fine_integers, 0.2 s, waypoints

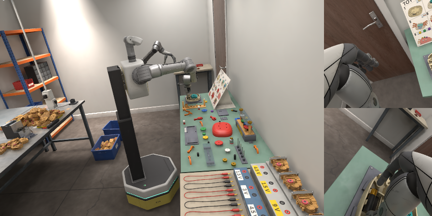R 574 224 55, -1 -1 -100, 38 93 -1, 35, tips 13 15 134, 16 85 135, 7 47 80, -11 43 71. L 499 454 377, 0 0 -100, -100 0 0, 104, tips 9 10 133, 25 -112 135, 7 -113 135, -11 -113 131. Base. Camera -144 -1706 807, 20 90 -38, 95 -27 -15
57390,22431,5520,-6014,-30793,190,3527,1273,1487,13389,1615,8549,13499,703,4720,7997,-1076,4334,7109,49906,45362,37743,22193,-22195,-2,10370,877,990,13309,2490,-11246,13485,651,-11256,13531,-1136,-11318,13131,0,0,0

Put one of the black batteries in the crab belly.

57387,22233,5495,-6014,-30805,77,3111,1323,1837,13389,1615,8049,13499,704,4721,8012,-1080,4372,7069,49903,45372,37741,22195,-22197,-17,10370,877,990,13310,2490,-11246,13485,651,-11256,13531,-1136,-11318,13131,0,17,3
